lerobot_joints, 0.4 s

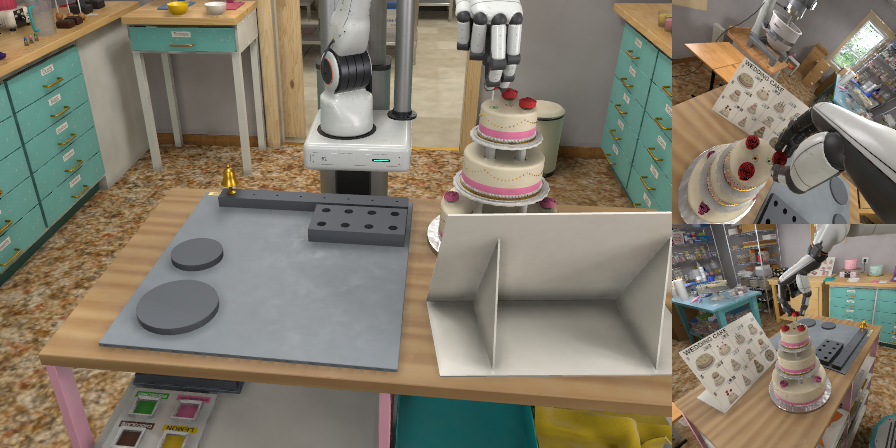R joints -34 11 75 -38 72 11, 615 329 354, -1 0 -100, 99 13 -1, 23, tips 22 44 176, 34 89 179, 9 89 178, -14 61 80, -31 59 72. Torso joints 460. Base. Camera 1763 181 694, -86 -11 -50, -12 99 -2
{"j1.pos": -34.3, "j2.pos": 11.5, "j3.pos": 74.7, "j4.pos": -38.1, "j5.pos": 72.4, "j6.pos": 10.9, "grip.pos": 17, "thumb_x.pos": 21.6, "thumb_y.pos": 44.3, "thumb_z.pos": 176.5, "index_x.pos": 33.6, "index_y.pos": 89.3, "index_z.pos": 178.5, "middle_x.pos": 9.3, "middle_y.pos": 88.6, "middle_z.pos": 178.2, "ring_x.pos": -14.2, "ring_y.pos": 60.8, "ring_z.pos": 79.8, "little_x.pos": -31.0, "little_y.pos": 58.9, "little_z.pos": 72.3, "t1.pos": 460.0, "forward.pos": 0.0, "left.pos": 0.0, "turn_left.pos": 0.0}

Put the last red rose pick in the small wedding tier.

{"j1.pos": -34.3, "j2.pos": 12.3, "j3.pos": 74.7, "j4.pos": -38.0, "j5.pos": 71.4, "j6.pos": 11.6, "grip.pos": 6, "thumb_x.pos": 21.6, "thumb_y.pos": 51.7, "thumb_z.pos": 175.4, "index_x.pos": 32.8, "index_y.pos": 85.9, "index_z.pos": 176.9, "middle_x.pos": 9.0, "middle_y.pos": 83.7, "middle_z.pos": 176.1, "ring_x.pos": -14.8, "ring_y.pos": 60.3, "ring_z.pos": 79.7, "little_x.pos": -30.4, "little_y.pos": 58.8, "little_z.pos": 72.2, "t1.pos": 460.0, "forward.pos": -0.1, "left.pos": 0.0, "turn_left.pos": 0.0}
